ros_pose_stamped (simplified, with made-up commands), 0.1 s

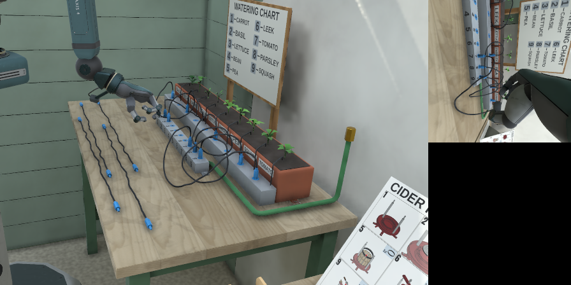R 265 -450 993, -21 -69 -69, 93 -37 8, 10, tips 17 29 106, 17 65 108, 7 43 75. Base. Camera -662 -1162 1427, 81 43 -39, 49 -87 6
pose: {position: {x: 0.2649, y: -0.4502, z: 0.9930}, orientation: {x: 0.770, y: 0.505, z: -0.302, w: 0.249}}
gripper: {position: 0.0097}
thumb: {thumb_x: 0.0174, thumb_y: 0.0293, thumb_z: 0.1059}
index: {index_x: 0.0175, index_y: 0.0647, index_z: 0.1078}
middle: {middle_x: 0.0066, middle_y: 0.0433, middle_z: 0.0745}
base: {forward: 0.0000, left: 0.0000, turn_left: 0.000}

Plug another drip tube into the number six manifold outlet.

pose: {position: {x: 0.2597, y: -0.4197, z: 0.9384}, orientation: {x: 0.746, y: 0.528, z: -0.318, w: 0.251}}
gripper: {position: 0.0096}
thumb: {thumb_x: 0.0176, thumb_y: 0.0291, thumb_z: 0.1063}
index: {index_x: 0.0176, index_y: 0.0653, index_z: 0.1077}
middle: {middle_x: 0.0066, middle_y: 0.0433, middle_z: 0.0747}
base: {forward: 0.0000, left: 0.0000, turn_left: 0.001}
